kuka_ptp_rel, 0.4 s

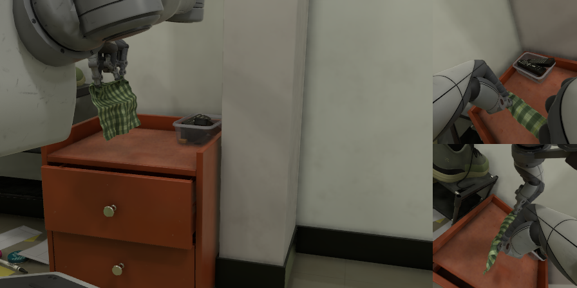R joints 97 -1 -68 54 -120 69 -124, 609 312 601, -2 3 -100, 93 38 0, 0, tips 17 41 134, 18 54 135, 7 48 68, -11 47 60. L joints 59 71 -53 96 79 -54 32, 732 351 602, -4 -20 -98, -98 20 0, 0, tips 17 -42 134, 18 -56 136, 7 -48 68, -11 -46 60. Torso joints 300. Camera -393 -686 789, 82 51 -25, 53 -85 2

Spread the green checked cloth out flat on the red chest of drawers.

R: PTP_REL {A1 1.88, A2 -0.34, A3 -1.81, A4 -1.30, A5 2.59, A6 -1.05, A7 0.19}
L: PTP_REL {A1 0.06, A2 0.67, A3 0.35, A4 0.06, A5 0.82, A6 -0.25, A7 -0.61}
L: GRIP(0.6)
SET_torso({t1 -4.9})
